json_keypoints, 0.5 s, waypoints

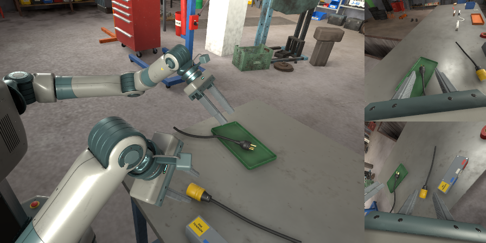R 756 -175 145, 44 41 -80, -24 -80 -55, 50. L 867 152 136, 71 -29 -64, -38 -92 0, 65. Camera 754 -552 599, -4 81 -58, 100 8 4
{"right": {"points": [703.5, -223.8, 240.9, 764.9, -146.6, 164.1, 747.9, -202.7, 126.0]}, "left": {"points": [781.9, 187.4, 212.6, 850.9, 113.2, 135.6, 883.5, 191.3, 136.0]}}

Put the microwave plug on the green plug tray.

{"right": {"points": [703.6, -223.8, 240.9, 765.0, -146.6, 164.1, 747.9, -202.7, 126.0]}, "left": {"points": [780.4, 187.2, 214.3, 849.1, 112.8, 137.2, 881.7, 190.9, 137.4]}}
